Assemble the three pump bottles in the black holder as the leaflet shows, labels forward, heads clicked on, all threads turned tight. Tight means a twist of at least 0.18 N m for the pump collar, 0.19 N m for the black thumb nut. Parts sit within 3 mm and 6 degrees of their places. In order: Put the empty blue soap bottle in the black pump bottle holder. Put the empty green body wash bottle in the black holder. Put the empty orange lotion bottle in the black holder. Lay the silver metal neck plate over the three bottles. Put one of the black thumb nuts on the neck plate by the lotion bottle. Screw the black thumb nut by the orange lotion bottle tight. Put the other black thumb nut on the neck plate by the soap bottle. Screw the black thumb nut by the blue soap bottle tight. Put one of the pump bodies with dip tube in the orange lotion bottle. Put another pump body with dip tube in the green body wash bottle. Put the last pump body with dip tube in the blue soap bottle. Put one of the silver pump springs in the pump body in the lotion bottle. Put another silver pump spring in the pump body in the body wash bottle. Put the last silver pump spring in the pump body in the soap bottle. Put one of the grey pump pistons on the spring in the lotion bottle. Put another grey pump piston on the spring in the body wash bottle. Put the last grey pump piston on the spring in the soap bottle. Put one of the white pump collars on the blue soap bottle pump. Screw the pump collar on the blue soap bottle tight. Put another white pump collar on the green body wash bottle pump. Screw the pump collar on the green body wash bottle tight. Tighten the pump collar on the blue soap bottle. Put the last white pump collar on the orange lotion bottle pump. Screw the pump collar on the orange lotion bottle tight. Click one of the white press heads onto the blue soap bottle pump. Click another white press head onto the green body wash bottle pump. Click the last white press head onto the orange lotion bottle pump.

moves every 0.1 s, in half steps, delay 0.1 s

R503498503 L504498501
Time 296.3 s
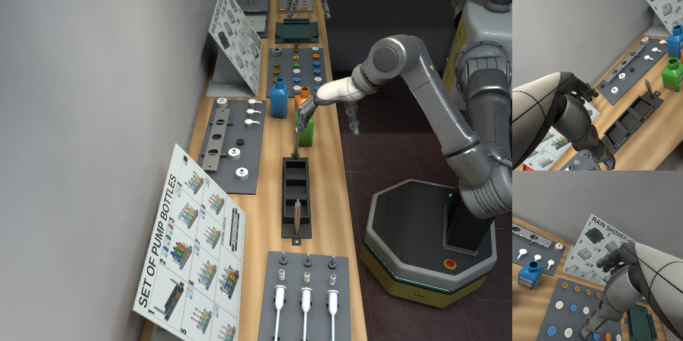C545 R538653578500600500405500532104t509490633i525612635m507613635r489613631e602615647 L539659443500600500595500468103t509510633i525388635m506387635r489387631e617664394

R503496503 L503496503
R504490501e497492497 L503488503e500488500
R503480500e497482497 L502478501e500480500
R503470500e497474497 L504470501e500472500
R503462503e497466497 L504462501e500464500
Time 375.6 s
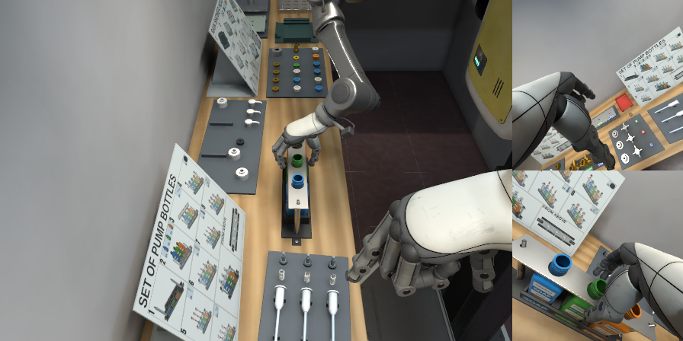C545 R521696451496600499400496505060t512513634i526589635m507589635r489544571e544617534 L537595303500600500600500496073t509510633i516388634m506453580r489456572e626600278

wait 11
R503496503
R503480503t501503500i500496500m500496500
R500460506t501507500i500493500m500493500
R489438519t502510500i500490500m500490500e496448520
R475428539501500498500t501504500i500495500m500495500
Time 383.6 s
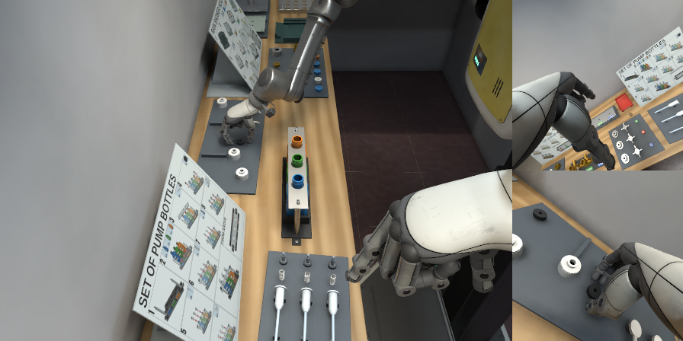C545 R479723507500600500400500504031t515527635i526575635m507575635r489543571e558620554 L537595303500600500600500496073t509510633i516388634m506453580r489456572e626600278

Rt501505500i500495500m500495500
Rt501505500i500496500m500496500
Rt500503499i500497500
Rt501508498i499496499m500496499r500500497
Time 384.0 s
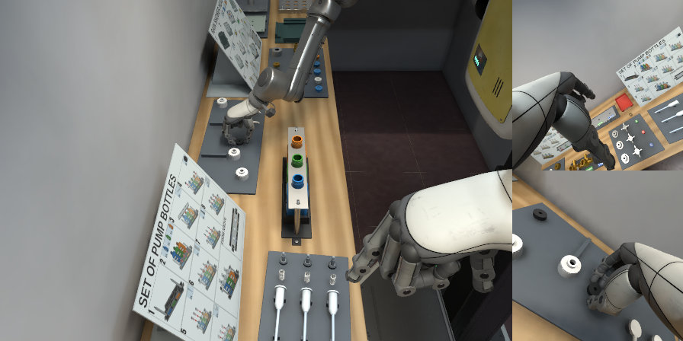C545 R479723507500600500400500504021t515532635i526570636m507569636r489543571e558620554 L537595303500600500600500496073t509510633i516388634m506453580r489456572e626600278

R502498501t501510497i499496499m500496498
R502484501t501510497i499496498r500500497
R504466501500498500500t501510497i499494498m500495498r500500497
R522446492500492500500t501510497r500500497e500454518
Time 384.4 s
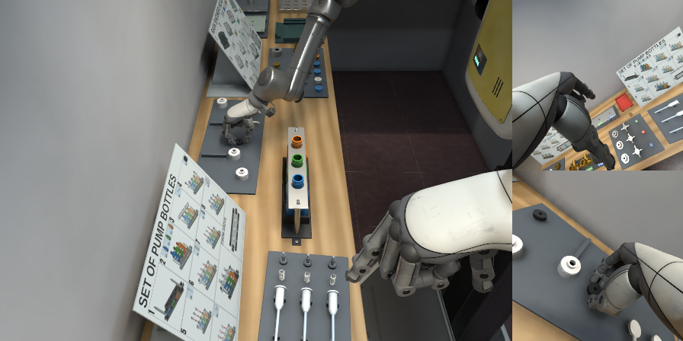C545 R479722507500600500400500504019t516533634i526569636m507568635r489544568e558619554 L537595303500600500600500496073t509510633i516388634m506453580r489456572e626600278

R545430481500486500500t500509498r500500497e505438528
R564428473500480500500t500509498r500501497
R574434468500476500500t500510498r500501497
R579440465498472499500t501510498r500501497
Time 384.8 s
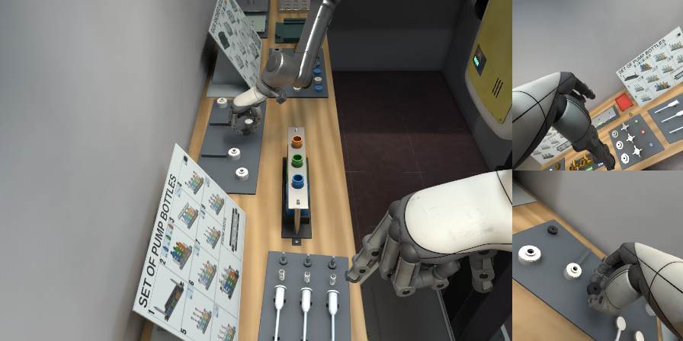C545 R489707502499600501400499492019t516533634i526569635m507567635r489544564e562606563 L537595303500600500600500496073t509510633i516388634m506453580r489456572e626600278

R582442465500472497500t501510498r500501497
R582442462500472497500t500510497e516452519
R582444462500472497500t500510497r500501499e517450520
R582448462500472497500t500510497r500501499e518460516
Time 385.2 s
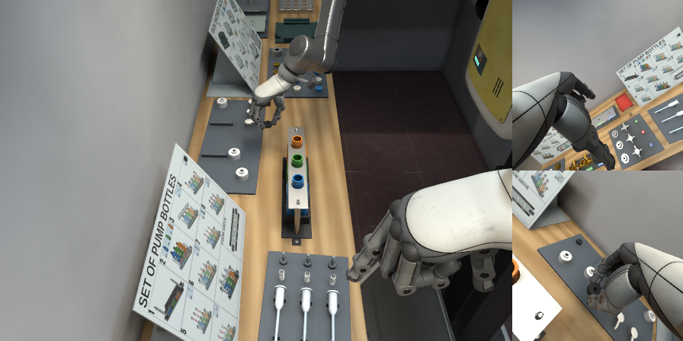C545 R504696495499600501403499475019t516533634i526569635m507567635r489545561e566599567 L538594304500600500600500496073t509510633i516388634m506453580r489456572e626600278

R584456463500472497500t500510497e517468514
R564478471498478499500t500510497e508486506
R543510484498482499500t500510498
R518512494500456497500t500509498i499495499m500497499
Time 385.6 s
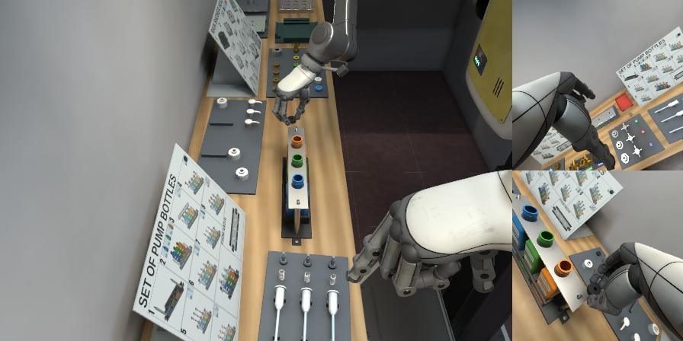C545 R521688487499600501410499455019t516533634i526569635m507567635r489546560e570594571 L538595303500600500600500496073t509510633i516388634m506453580r489456572e626600278

R506508500500416497500t500508498i500496499
R502502501498396499500t500509498i500495499
R502496501498392499500t500510498m499496499
R500494503498390499500t500510497e418418415
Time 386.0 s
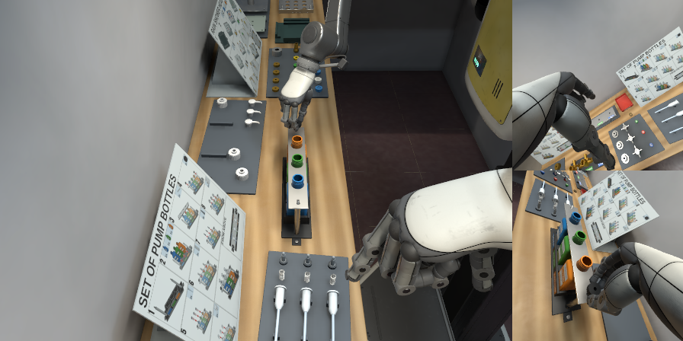C545 R523690486499600501444500417019t516533634i526569635m507568635r489546560e568586569 L537594304500600500600500496073t509510633i516388634m506453580r489456572e626600278

R499494502500390497500t500510497e419448410
R500498503503390497500t500509497e429488419
R502500504503390497500t500508498i498494499e445524438
R502500504503390497500t500509497i498493498e455546448
